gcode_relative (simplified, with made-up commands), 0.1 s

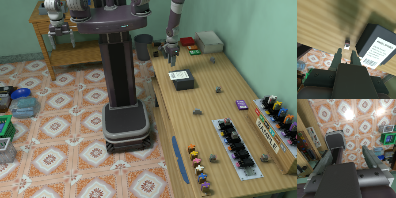R 305 -279 324, 0 0 -100, 0 -100 0, 94. L 265 343 104, 0 0 -100, 98 21 0, 30. Base. Camera 1614 9 985, -75 10 -65, 16 99 -3

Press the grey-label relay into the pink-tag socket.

T1 G91 G1 X0.5 Y0.0 Z-0.1
T2 G91 G1 X0.9 Y0.0 Z-9.9
